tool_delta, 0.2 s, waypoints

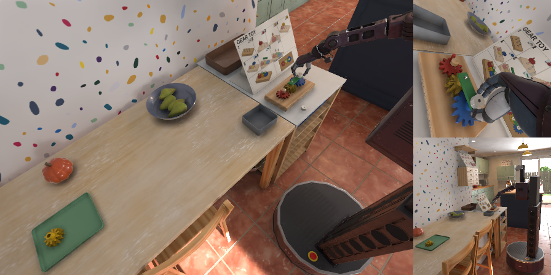R 405 711 885, 1 100 0, -96 1 29, 31, tips 13 17 105, 20 61 105, 5 61 106, -8 34 51, -18 33 47. Base. Camera 809, -9 81 59, 99 11 0

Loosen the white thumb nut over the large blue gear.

R502499500499501531501t500500500i500500500m500499500r500500501l501499501 B500500500
